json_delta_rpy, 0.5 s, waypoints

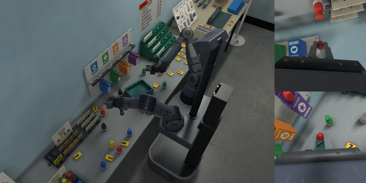R 474 -155 175, 67 -24 -70, -65 -65 -40, 19. L 540 316 193, 81 -2 -58, 18 96 22, 19. Base. Camera -203 1014 1533, 35 -53 -77, -83 -56 0

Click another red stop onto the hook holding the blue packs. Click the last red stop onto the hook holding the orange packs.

{"right": {"position": {"x": 38.9, "y": 77.7, "z": 51.1}, "rotation": {"roll": -20.9, "pitch": -22.7, "yaw": 20.7}, "grip": 0.00}, "left": {"position": {"x": 1.5, "y": -94.6, "z": 36.0}, "rotation": {"roll": -1.8, "pitch": -23.7, "yaw": 1.1}, "grip": 0.00}, "base": {"forward": -0.1, "left": 0.0, "turn_left": 0.0}}
